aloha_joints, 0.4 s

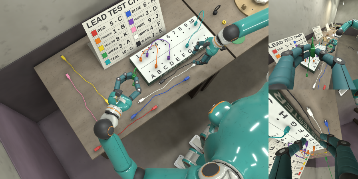R joints 69 96 -66 136 79 -45 -74, 401 -234 131, 32 35 -88, -73 68 0, 36, tips 0 -27 146, 12 26 147, -12 26 147. L joints 53 41 9 104 104 -78 59, 509 133 384, 23 -96 -18, -97 -23 1, 9, tips 0 12 144, 12 -14 146, -12 -14 146. Torso joints 455. Base. Camera 266 413 1351, 21 -24 -95, -77 -63 0
[0.931, 0.707, 0.155, 1.808, 1.811, -1.357, 1.034, 0.07, 0.000, 0.012, 0.144, 0.012, -0.014, 0.146, -0.012, -0.014, 0.146, 1.207, 1.680, -1.148, 2.372, 1.377, -0.791, -1.297, 0.29, 0.000, -0.027, 0.146, 0.012, 0.026, 0.147, -0.012, 0.026, 0.147, 0.455, 0.000, 0.000, 0.000]

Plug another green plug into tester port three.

[1.032, 0.559, -0.007, 1.768, 1.834, -1.359, 0.966, 0.00, 0.000, 0.004, 0.141, 0.012, -0.006, 0.143, -0.012, -0.009, 0.144, 1.277, 1.480, -1.170, 2.333, 1.325, -0.913, -1.254, 0.29, 0.000, -0.026, 0.146, 0.012, 0.026, 0.147, -0.012, 0.026, 0.147, 0.456, 0.000, 0.000, 0.000]
